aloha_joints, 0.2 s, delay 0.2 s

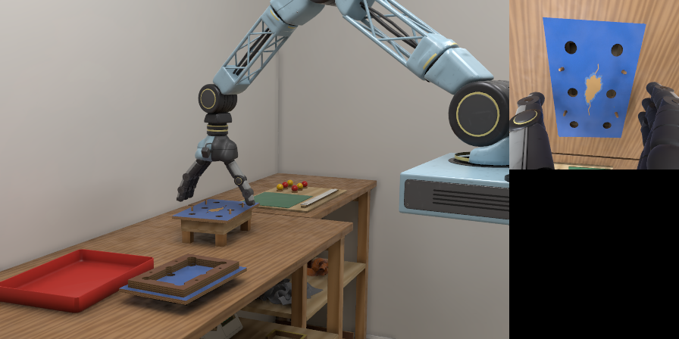R joints 10 49 2 86 -1 45 -17, 819 -106 113, 1 1 -100, 98 18 2, 152, tips 0 -100 172, 30 97 174, 0 97 174, -30 97 174. Torso joints 527. Camera -265 1536 495, 50 -85 -15, -86 -50 0
[0.168, 0.852, 0.038, 1.499, -0.026, 0.778, -0.305, 1.00, 0.000, -0.100, 0.172, 0.030, 0.097, 0.174, 0.000, 0.097, 0.174, -0.030, 0.097, 0.174, 0.527]

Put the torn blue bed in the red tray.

[0.168, 0.884, 0.037, 1.499, -0.027, 0.744, -0.305, 1.00, 0.000, -0.088, 0.175, 0.030, 0.085, 0.178, 0.000, 0.087, 0.178, -0.030, 0.086, 0.178, 0.527]
